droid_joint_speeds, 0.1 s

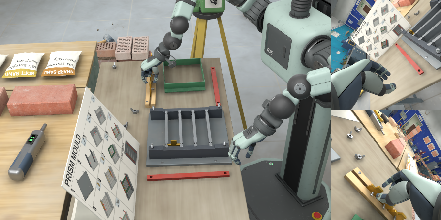R joints 135 25 24 113 43 14 8, 528 -266 67, -1 -2 -100, 92 -40 0, 11, tips 12 23 105, 13 56 105, 6 36 62, -8 34 55. L joints 168 57 8 121 36 -2 -51, 467 330 148, 1 0 -100, -98 19 -1, 22, tips 13 -22 105, 17 -57 105, 3 -56 105, -11 -57 102. Torso joints 720. Base. Camera 996 1094 1065, -28 -73 -63, -92 40 -5

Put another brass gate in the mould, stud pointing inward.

[-0.05, -0.02, 0.00, 0.01, -0.01, 0.05, 0.03, 0.87, 0.000, 0.000, 0.000, 0.000, 0.000, 0.000, 0.000, 0.000, 0.000, 0.000, 0.000, 0.000, 0.01, 0.00, -0.01, 0.01, 0.00, 0.00, 0.00, 0.73, 0.000, 0.000, 0.000, 0.000, 0.000, 0.000, 0.000, 0.000, 0.000, 0.000, 0.000, 0.000, 0.000, 0.000, 0.000, 0.00]
